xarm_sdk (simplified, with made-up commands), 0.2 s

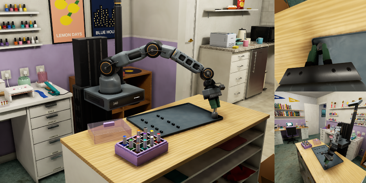R 647 315 79, 43 -5 -90, -12 -99 0, 15. Base. Camera 1461 -971 622, -72 62 -30, 65 76 0
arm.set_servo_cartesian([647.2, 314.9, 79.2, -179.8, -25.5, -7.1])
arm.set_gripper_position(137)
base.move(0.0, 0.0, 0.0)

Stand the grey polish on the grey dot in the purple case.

arm.set_servo_cartesian([646.2, 314.8, 94.0, -179.8, -25.5, -7.1])
arm.set_gripper_position(1)
base.move(0.1, 0.0, 0.0)
